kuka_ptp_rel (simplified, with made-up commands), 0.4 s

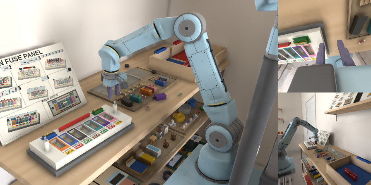R joints 3 24 19 100 -27 67 3, 535 91 99, 0 0 -100, -4 -100 0, 31. Torso joints 424. Base. Camera -158 892 677, 50 -73 -47, -81 -59 5

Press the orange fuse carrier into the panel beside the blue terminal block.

PTP_REL {A1 9.75, A2 -1.68, A3 -1.81, A4 2.86, A5 2.02, A6 -1.86, A7 -12.39}
